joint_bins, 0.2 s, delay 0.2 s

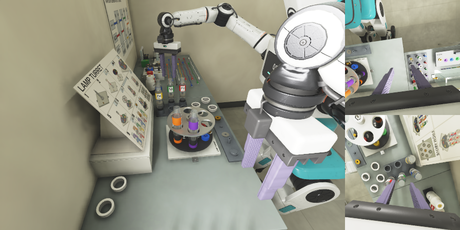R joints 126 33 -126 69 -58 89 -42, 550 -276 208, 0 0 -100, 93 -36 0, 52. L joints 135 79 -101 118 -65 115 -127, 313 368 246, 0 0 -100, -16 99 0, 60. Torso joints 293. Base. Camera 452 576 547, 9 -81 -58, -100 -7 -5

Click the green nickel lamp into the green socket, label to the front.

123 131 133 132 122 127 131 103 128 127 128 127 128 128 128 120 127 128 128 128
